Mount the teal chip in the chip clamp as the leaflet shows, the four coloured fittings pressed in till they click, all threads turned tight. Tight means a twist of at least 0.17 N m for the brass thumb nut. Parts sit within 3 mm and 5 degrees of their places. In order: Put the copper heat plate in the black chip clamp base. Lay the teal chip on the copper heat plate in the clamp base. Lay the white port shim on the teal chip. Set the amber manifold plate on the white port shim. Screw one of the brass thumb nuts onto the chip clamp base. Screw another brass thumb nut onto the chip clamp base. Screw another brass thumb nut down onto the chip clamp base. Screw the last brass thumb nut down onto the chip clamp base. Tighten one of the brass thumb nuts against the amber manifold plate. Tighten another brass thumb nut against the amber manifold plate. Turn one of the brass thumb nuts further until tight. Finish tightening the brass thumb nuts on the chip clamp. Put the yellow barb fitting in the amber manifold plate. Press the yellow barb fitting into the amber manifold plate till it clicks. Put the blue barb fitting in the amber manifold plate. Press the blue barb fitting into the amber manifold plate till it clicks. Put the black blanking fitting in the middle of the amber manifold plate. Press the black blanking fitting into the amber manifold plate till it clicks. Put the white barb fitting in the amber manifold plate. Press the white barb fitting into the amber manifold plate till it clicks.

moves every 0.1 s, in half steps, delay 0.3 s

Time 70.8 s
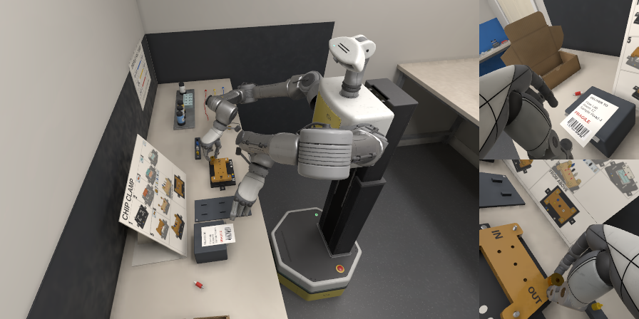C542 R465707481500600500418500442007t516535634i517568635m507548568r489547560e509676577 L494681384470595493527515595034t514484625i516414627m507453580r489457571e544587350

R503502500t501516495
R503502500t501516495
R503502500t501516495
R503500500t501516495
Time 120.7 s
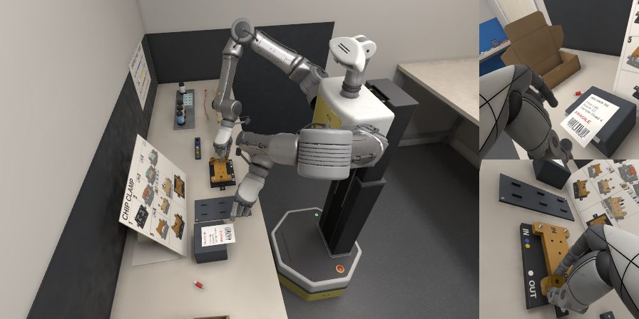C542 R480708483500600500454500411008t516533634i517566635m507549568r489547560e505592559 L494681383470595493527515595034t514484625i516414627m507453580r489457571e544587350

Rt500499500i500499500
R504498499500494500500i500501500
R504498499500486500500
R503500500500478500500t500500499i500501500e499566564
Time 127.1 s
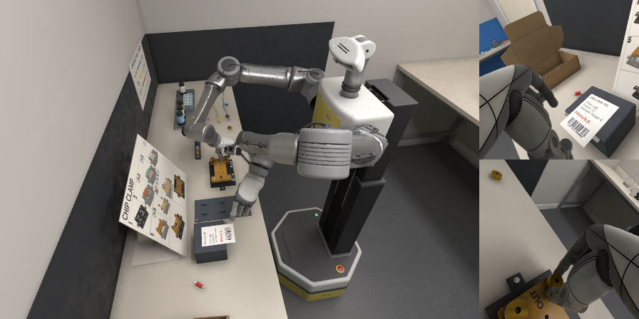C542 R480708483500600500585500553008t516534634i517566635m507548568r489546560e488626537 L494681384470595493527515595034t514484625i516414627m507453580r489457571e544587350

R503498503499610501500
R501496504497610500500t502516495
R501498504497610500500
R501498504499612501500
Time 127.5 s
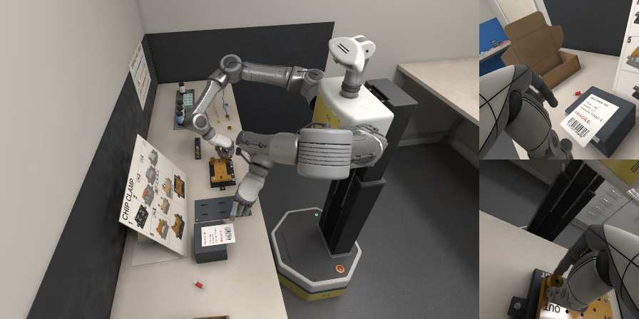C542 R480708483500600501597501477008t516534634i517566635m507548568r489546560e491630552 L494681384470595493527515595034t514484625i516414627m507453580r489457571e544587350

R503496503499612501500
R503496503497610503500
R503498503497610503500
R504498502499608501500
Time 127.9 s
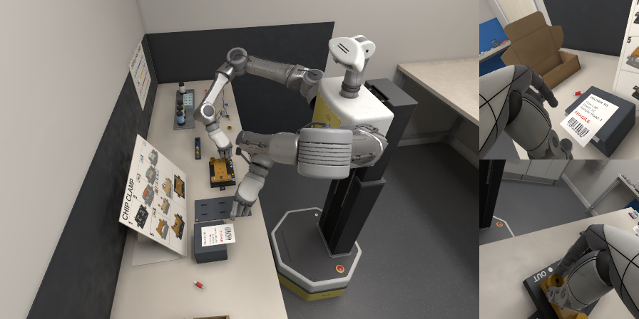C542 R480709483500600502561501421008t516534634i517567635m507548568r489546560e498629571 L494681384470595493527515595034t514484625i516414627m507453580r489457571e544587350

R506498497499594501500e500354424
R504496499499574501500
R503496503500542503500
R503496503500516503500e500460456
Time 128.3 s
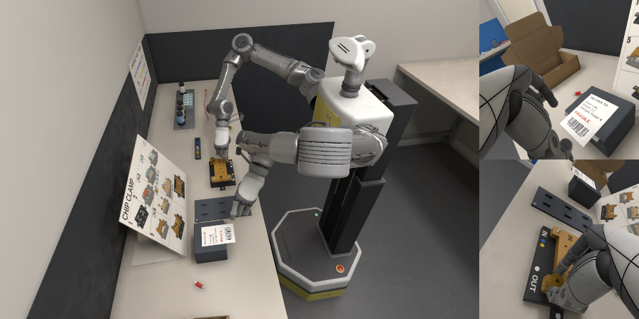C542 R480709483501600501479501402008t516534634i517567635m507548568r489546560e505614577 L494681384470595493527515595034t514484625i516414627m507453580r489457571e544587350

hold
hold
R503496503501500501500
hold
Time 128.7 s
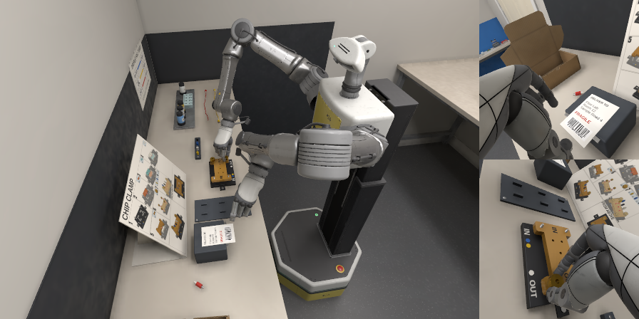C542 R480709483500600500454500411008t516533634i517566635m507548568r489546560e505593560 L494682383470595493527515595034t514484625i516414627m507453580r489457571e544587350

hold
Rt502512497i502488496
R503496500500496500500t500504499i500496499
R504498499500490500500t500499500i500501500
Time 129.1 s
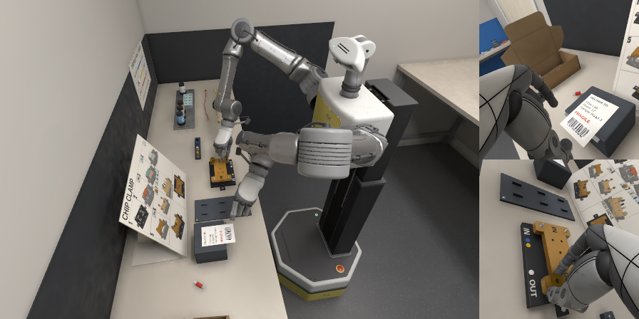C542 R480708483500600500454500411008t516534634i517567636m507548568r489546560e505592559 L494681384470595493527515595034t514484625i516414627m507453580r489457571e544587350

R504498499500482500500
R503498500500474500500i500501500e499568564
R501500501500462500500t500500499i500501500
R501500501500440500500t500498500i500503500
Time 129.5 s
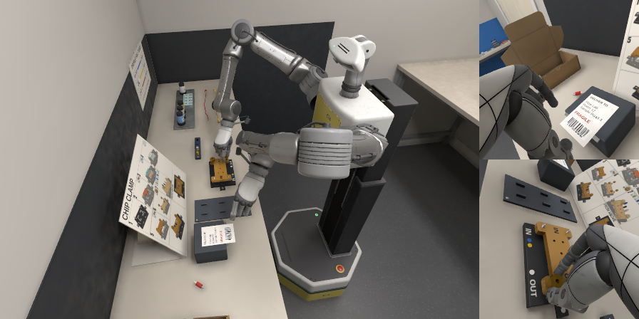C542 R480708483500600500457500410010t516533634i517568636m507548568r489546560e505594562 L494681384470595493527515595034t514484625i516414627m507453580r489457571e544587350

R500500503500418500500t499495500i500505500m500499503r500499503
R500498503499404499500t499495500m500498506r500498506
R501498499499396499500t499497500i499502500m500498508r500498508
R504498496499394499500m500499508r500498507
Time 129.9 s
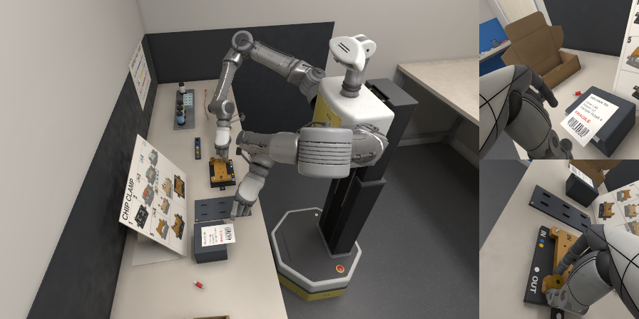C542 R480708483500600501484501401012t515531634i517570636m507548568r489546560e505611575 L494681384470595493527515595034t514484625i516414627m507453580r489457571e543587350

R504500496499394499500t500501500m500501506r500499505e453530423
R503500497500394500500
R503498497501394501500
R503498497503394500500m500500501r500500501
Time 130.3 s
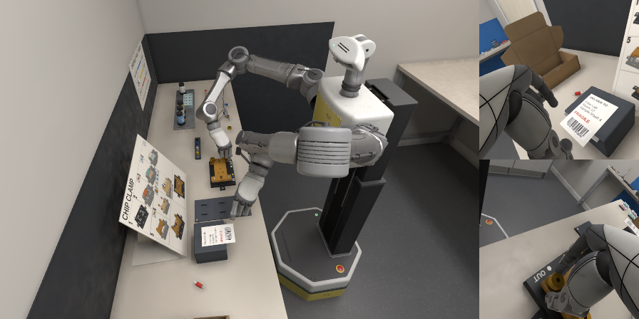C542 R480708483500600500561500420017t515527634i516574636m507546577r489543569e500628574 L494681384470595493527515595034t514484625i516414627m507453580r489457571e543587350

R503498497503394500500
R503500497504394502500e473482397
R501498499504394502500
R501498499504394502500
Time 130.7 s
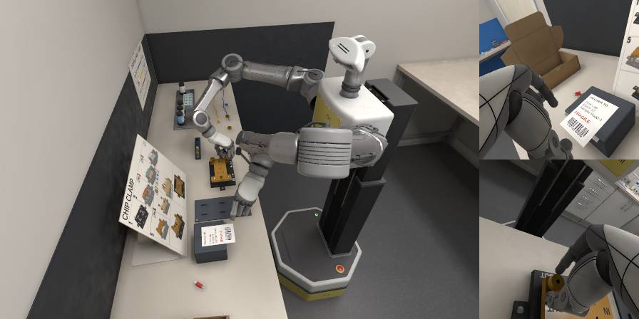C542 R480708483500600498597500474017t515528634i516574636m507547579r489543571e492631557 L494681384470595493527515595034t514484625i516414627m507453580r489457571e544587350

R503500500503394503500e491476426
R501500501503392503500
R501498501503394503500
R501498501503406503500
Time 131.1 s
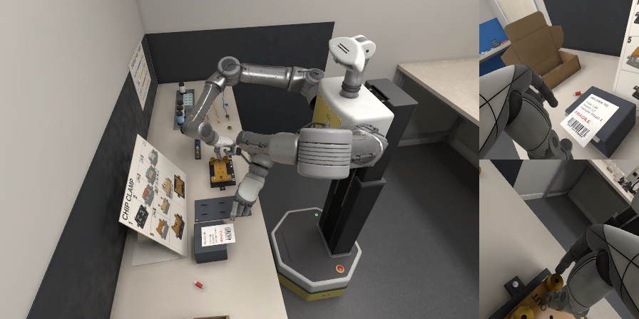C542 R480708483501600499583500555017t515528634i516574636m507547580r489543571e488627540 L494681384470595493527515595034t514484625i516414627m507453580r489457571e544587350

R501498501501422501500
R500498500501450501500e504476480
R501498501
R501498501501496501500
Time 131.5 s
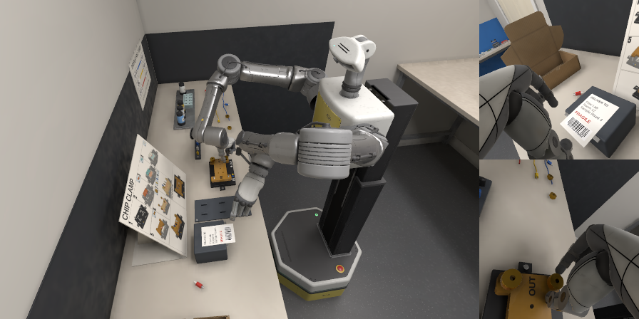C542 R480708483501600500528500596017t515528634i516574636m507547580r489543571e488621531 L494681383470595493527515595034t514484625i516414627m507453580r489457571e544587350

hold
Ri500497499
Rt500504500i500494499
R501498501499502501500i500494500
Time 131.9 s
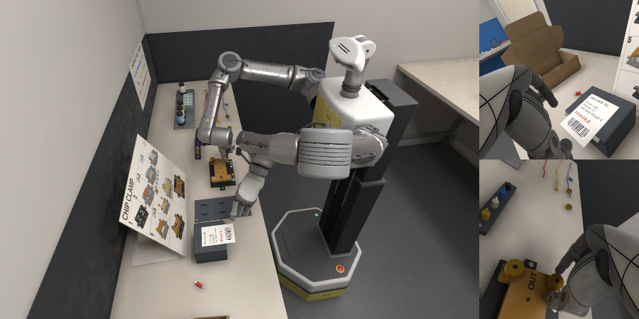C542 R480708483501600500512500599017t515528634i516574636m507547580r489543571e489618529 L494681384470595493527515595034t514484625i516414627m507453580r489457571e544587350

R501498501499506501500
R503498503500508500500t501503500i500501500
R503500500500518500500t500503500
R503500500500532500500t500499500i501497499
R501500501500554500500t500506498i501490498m500500499r500500499
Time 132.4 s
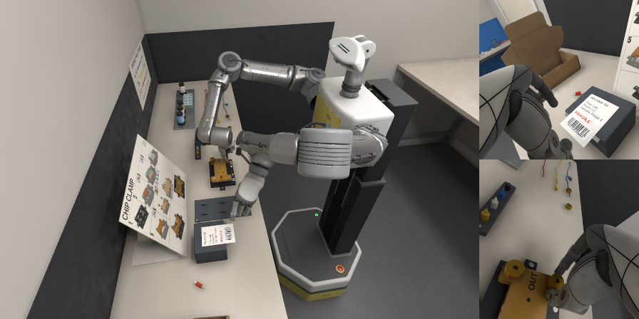C542 R480708483500600500514500599011t515531634i516570636m507547580r489543571e489618529 L494681384470595493527515595034t514484625i516414627m507453580r489457571e544587350

R501498504500574500500t501512497i502484496m500500496r500500497
R503498503500590500500t501515496i502482495
R501498501499602501500t501514496m500500497r500500497
R501498501499608501500t501515495m500500497r500500497
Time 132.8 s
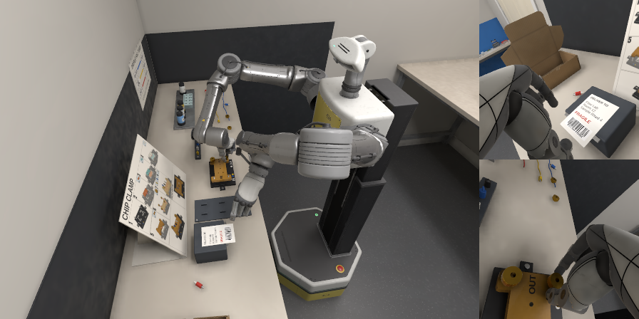C542 R480708483500600500530500595010t515532634i517570635m507547580r489543571e488620530 L494681383470595493527515595034t514484625i516414627m507453580r489457571e544587350

R501498501497610500500t501515495i503484494m500500497r500500497e508526567
R501498501497610500500t501515495i503483494m500500497r500500497
R501498501497608500500t501515495m500500497r500501497
R501498501497608500500t501515496m500500497r500501497
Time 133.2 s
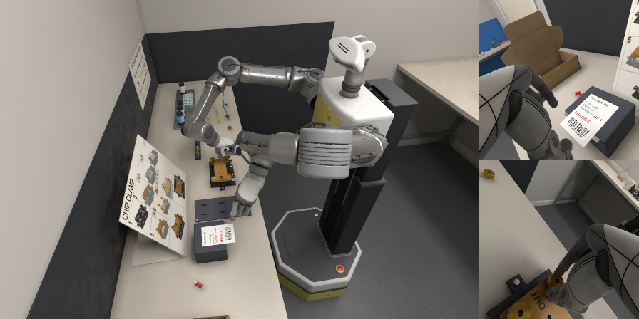C542 R480708483499600501588500547007t516534634i517567635m507547575r489543567e488627539 L494681384470595493527515595034t514484625i516414627m507453580r489457571e544587350

R501498501499610501500t501515496m500500497r500501497e534496592
R501498501499610501500t501515496m500500497r500501498
R501498501499610501500t501515495m500501498
R503498503499610501500t501515495m500501498r500502499
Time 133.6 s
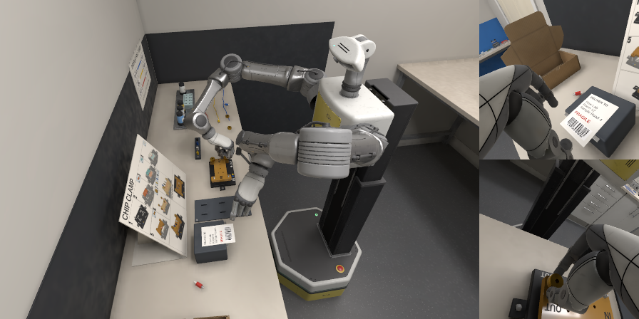C542 R480708483500600501596500472007t516534633i517566635m507547571r489544563e492630556 L494681384470595493527515595034t514484625i516414627m507453580r489457571e544587350

R503498503497610503500t501515495
R503498503497608503500t501515495
R503500500499608501500t501515496
R504500499499596501500t501514496
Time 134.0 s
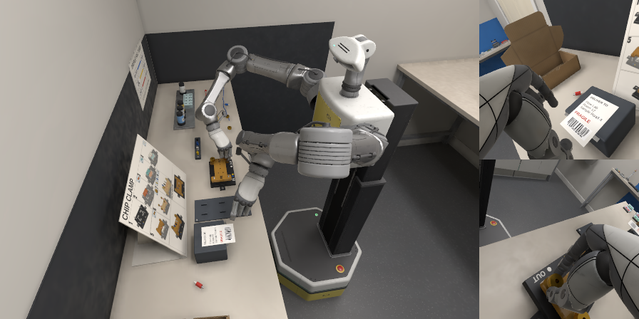C542 R480709483500600502547501412008t516534634i517567635m507548568r489545561e500626573 L494681384470595493527515595034t514484625i516414627m507453580r489457571e544587350

R506498497499578501500t501515496
R504496502500548503500t501516495i502484495
Rt501516495i502485495
Rt501516495
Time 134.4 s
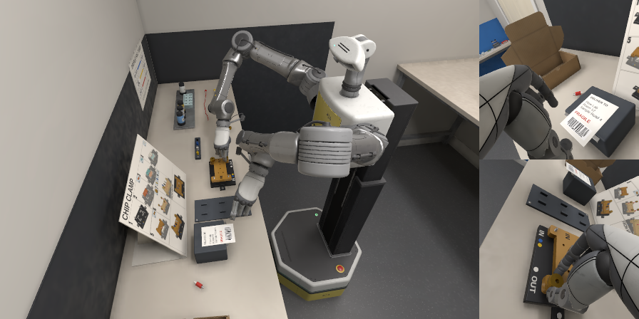C542 R480709483501600500474500403008t516533634i517566635m507548568r489547560e505607573 L494681384470595493527516595034t514484625i516414627m507453580r489457571e544587350

Rt501516495
R503498503500500500500t501516495
Rt501515495
Rt501509498i502490497 L503498494499502499500
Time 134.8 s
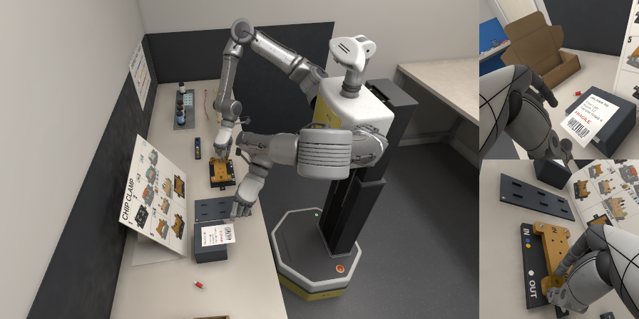C542 R480708483500600500454500411008t516533634i517566635m507548567r489547560e505592559 L494681383470595493527515595034t514484625i516414627m507453580r489457571e543587350

Rt500502500i500498500 L499498482494510500500
Rt500499500i500501500 L496500460489524500500
L491502429482542495500
Rt500499499i500500499 L489506403475556493500
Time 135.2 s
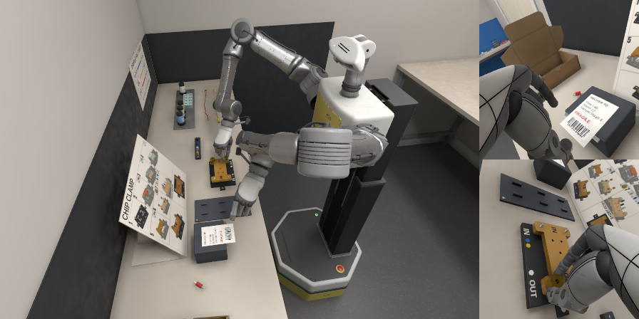C542 R480708483500600500454500411008t516533634i517567635m507548567r489547560e505592559 L494681383470595493527516595034t514484625i516414627m507453580r489457571e544587350

Rt500499500i500500499 L488510391472562493500e624540407
R504492499t500496500i500503500 L488514393475562493500e635560407
R503478500t499493500i500508500m500499505r500498504 L489516406476554495500e622570422
R504464510500488503500t499494500m500499506r500499506 L493512428480542496500e591558448
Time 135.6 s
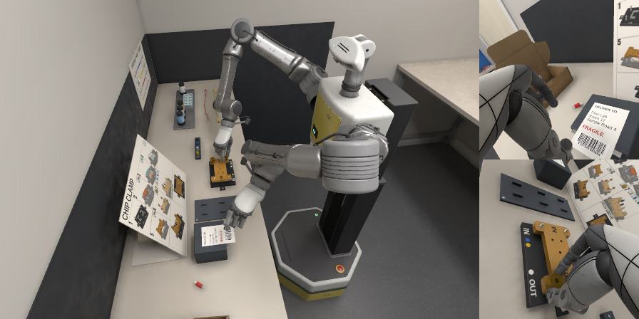C542 R480708483500600500454500411011t516532634i517569636m507548567r489547560e505592559 L492682370471595490552525582034t514484625i516414627m507453580r489457571e557588339

R506462538500464508500i500504500m499501508r500499506e537558619 L496508452486528497500
R505468570502438514500m499500507r500499506 L497502476493516498500
R507478595504420519500m500500506r500498505 L499498496
R506486604506410521500m500499504 L501498501499502501500
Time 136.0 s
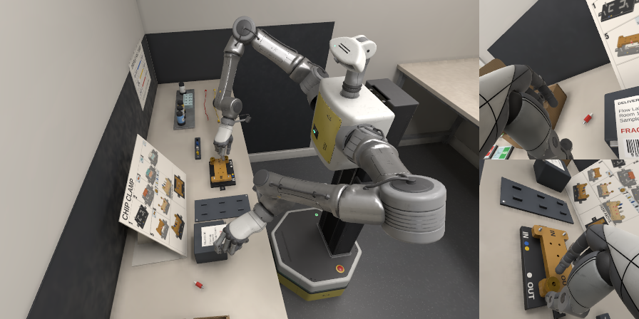C542 R481705483499600500457500410019t515526634i517576635m507547572r489545564e507592563 L489686351471595485579532552034t514484625i516414627m507453580r489457571e582600324

R508492599511408520500 L503500497
R508494597515406516500
R507496595518406511500
R506500598520406506500e497500497
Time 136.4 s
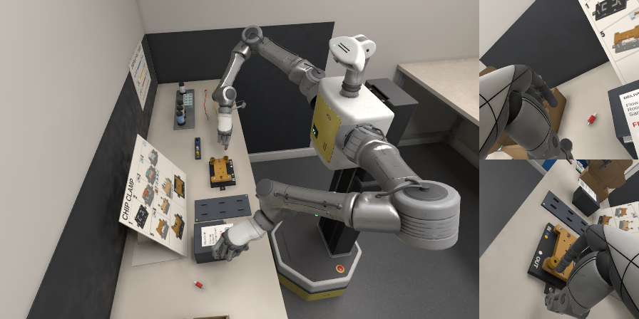C542 R481700500486599500507501400021t514525634i517577635m507547579r489543571e519612592 L489686348471594484583533544034t514484625i516414627m507453580r489457571e586602322

R503504601521406499500
R503506601521406494500
R504508598522406488500
R502512596520408484500
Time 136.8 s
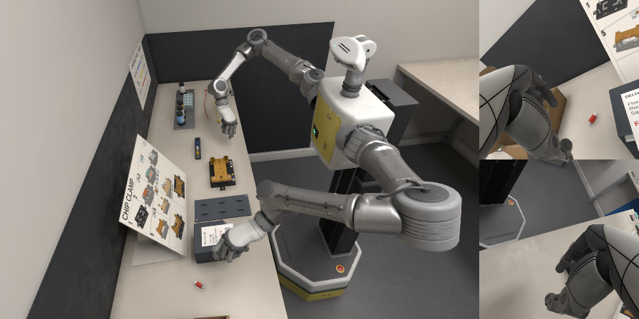C542 R481699519477597498566514426021t514525634i517577635m507547580r489543571e523616598 L489686347471594484583533544034t514484625i516414627m507453580r489457571e586602322

R501512592518410481500e467500471
R503512585513416479500e470490468
R502510572511430482500
R502508555508446488500
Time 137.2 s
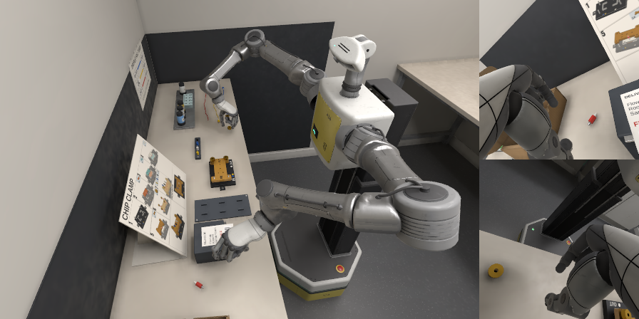C542 R482701540485599497598515485021t514525634i517577635m507547580r489543571e520616595 L489686347471594484583533544034t514484625i516414627m507453580r489457571e586602322

R502504537505464490500
R502502523503478494500
hold
hold
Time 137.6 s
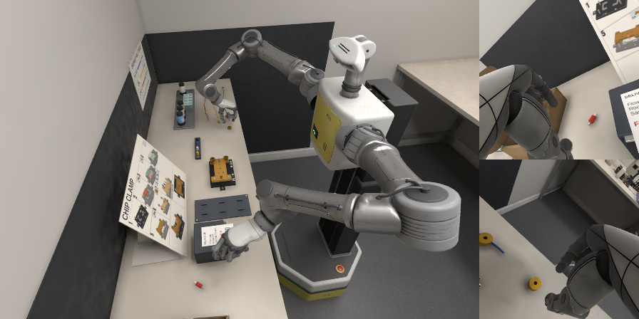C542 R482703555498600499594503535021t514525634i517577635m507547580r489543571e517615591 L489686347471594484583533544034t514484625i516414627m507453580r489457571e586603322

R503498500
hold
hold
hold
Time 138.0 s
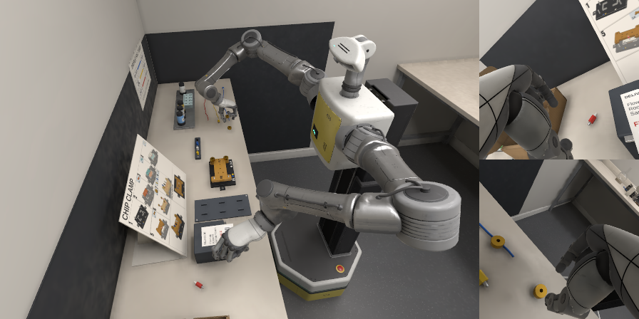C542 R482704558500600500590500544021t514525634i517577635m507547580r489543571e516615591 L489686347471594484583533544034t514484625i516414627m507453580r489457571e586603322

L501498504
hold
hold
hold
R503516500
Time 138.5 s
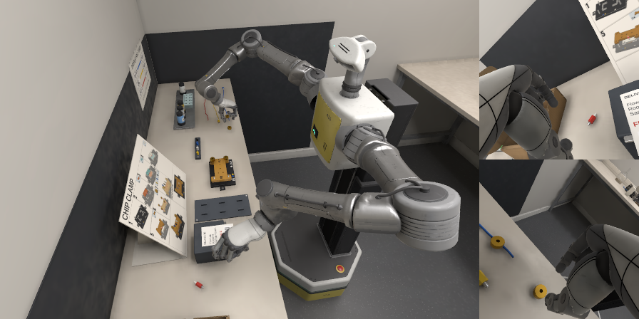C542 R482704558500600500590500544021t514525634i517577635m507547580r489543571e516615591 L489686347471594484583533544034t514484625i516414627m507453580r489457571e586602322

R503536500
R501552501
R501556501
R503546500
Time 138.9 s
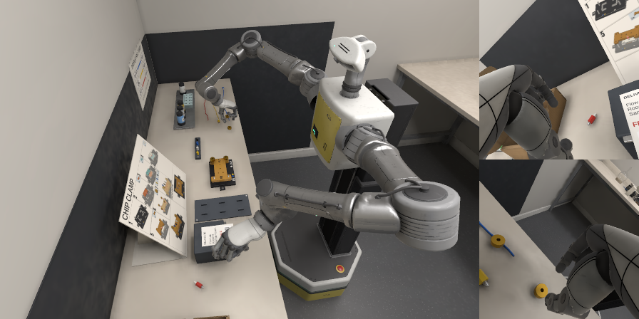C542 R482706558500600500590500544021t514525634i517577635m507547580r489543571e516615591 L489686347471594484583533544034t514484625i516414627m507453580r489457571e586602322

R503530500
R503512500
R503502500
hold
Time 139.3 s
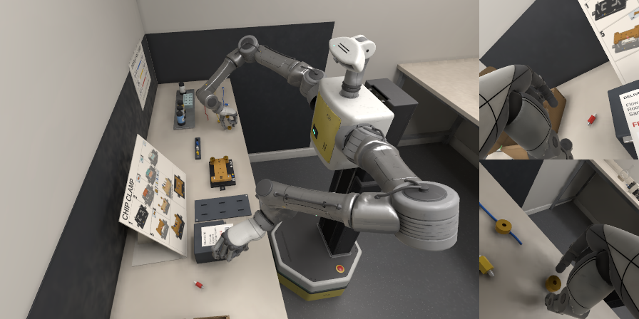C542 R482717558500600500590499544021t514525634i517577635m507547580r489543571e513621589 L489686348471594484583533544034t514484625i516414627m507453580r489457571e586602322

hold
Rt500502501i499497500
Rt501503501i500496500
Rt501504500i500495500
Rt501505500i500495500
Rt501505500i500495500
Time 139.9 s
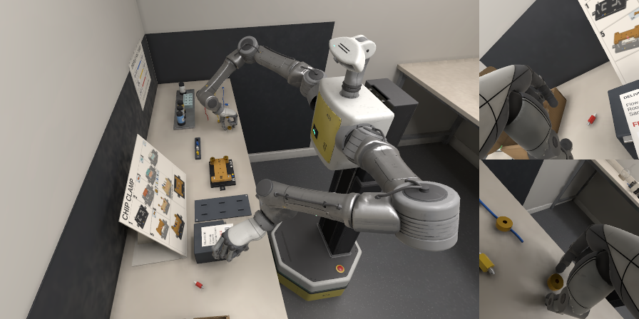C542 R482718558500600500590500544020t514525634i516576635m507547580r489543571e513622589 L489686347471594484583533544034t514484625i516414627m507453580r489457571e586602322

Ri500495500
Rt500504500i500495500
Rt500500499i500499500
Rt501507498i501494498m500500499
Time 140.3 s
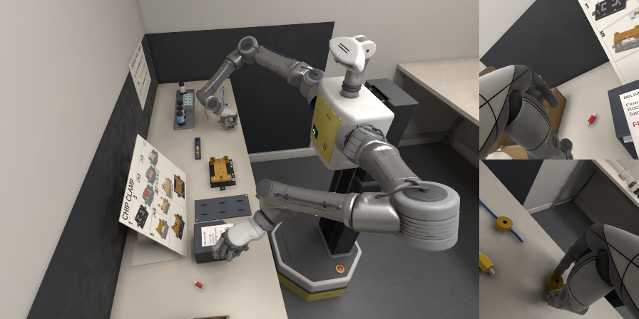C542 R482718558500600500590500544012t515531634i517570636m507547580r489543571e513622589 L489686347471594484583533544034t514484625i516414627m507453580r489457571e586602322

Rt501513496i502488496m500500497r500500497
Rt501518495i502484494m500500496
Rt501517495r500500497
R501488501t501516495m500500497r500500497
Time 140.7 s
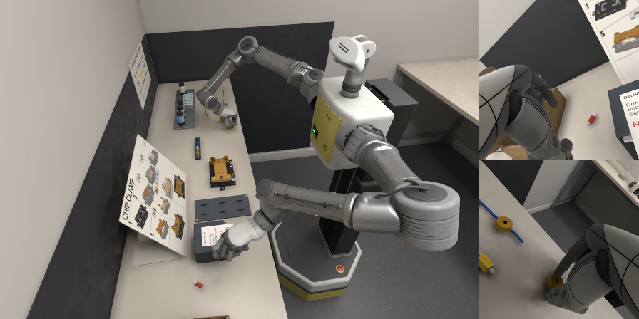C542 R482718558500600500590500544010t516532634i517568636m507547580r489543571e513622589 L489686347471594484583533544034t514484625i516414627m507453580r489457571e586602322

R501472501t501517495m500500497r500500497
R502452487500488503500t501517495m500500497r500500497
R504436463500468508500t501516495m500500497r500501497e502460490
R507438437499444514500t501516495m500500497r500501497e490450471
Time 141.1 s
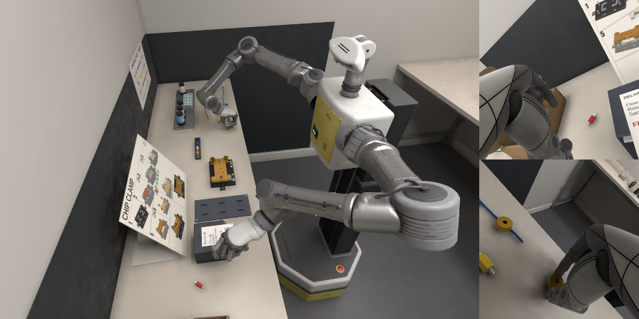C542 R482717558500600500590500544008t516533634i517566635m507547576r489543567e513621589 L489686348471594484583533544034t514484625i516414627m507453580r489457571e586602322

R506458412502424520500t501516495m500500497r500501497
R506476398506410521500t501516495m500500497r500501498
R505482394509406524500t501516495m500501497
R505484394512406524500t501516495r500502499
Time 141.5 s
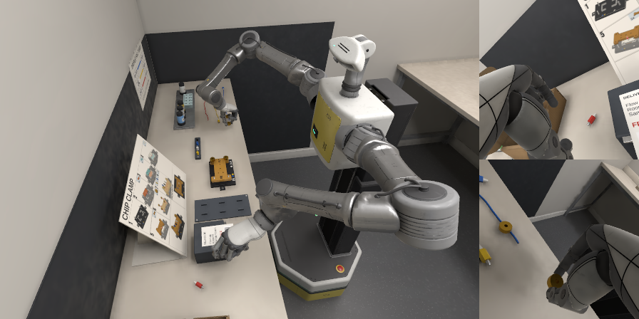C542 R482706551494600499578505562008t516533634i517566635m507547572r489544563e514614588 L489686348471594484583533544034t514484625i516414627m507453580r489457571e586602322

R507484393515408522500t501516495e450470402
R507486393519408518500t501516495e450470388
R505488394522408515500t501516495e456478382
R504492393525408509500t501516495e465480383
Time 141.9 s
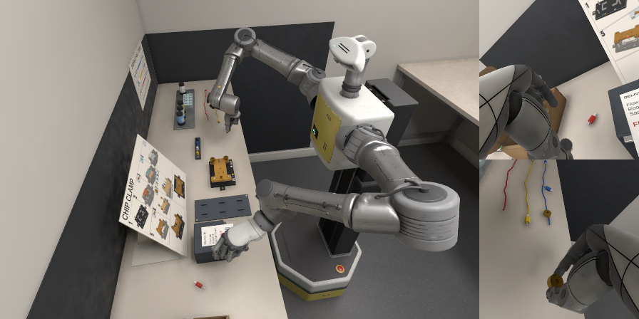C542 R482702529479598496522509597008t516533634i517567635m507548568r489545561e506607574 L489686347471594484583533544034t514484625i516414627m507453580r489457571e586602322

R504494393527408505500t501516495e474478387
R502496394525408501500t501516495e487476400 L503496503
R502498394526406495500t501516495e497474421
R501502395523406490500t501516495e506472442
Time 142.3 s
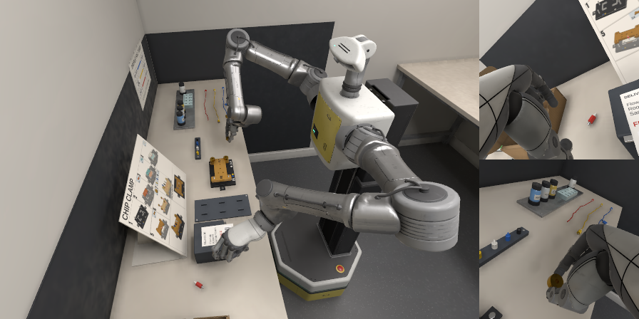C542 R483700509472596494464495593008t516533634i517567635m507548568r489546560e497602550 L489686347471594484583533544034t514484625i516414627m507453580r489457571e586602322

R499504397522406485500t501516495
R497504399518408481500t501516495
R497504399515410481500t501516495
R495504409509418481500t501516495e508484500
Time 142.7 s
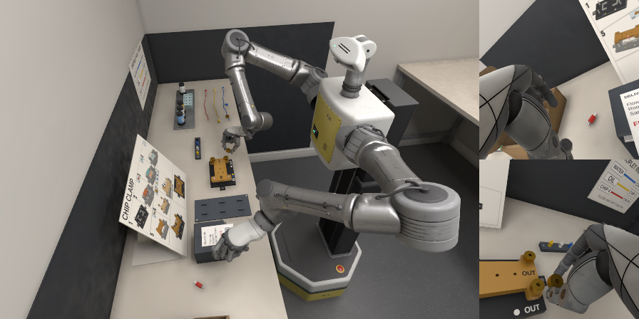C542 R484700484478598496411482541008t516533634i517567635m507548568r489546560e496596532 L489686347471594484583533544034t514484625i516414627m507453580r489457571e586602322

R496502425505430485500t501516495e507488502
R496500446502448487500t501516495
R498498466499466490500t501516495
R498498483497482494500t501516495
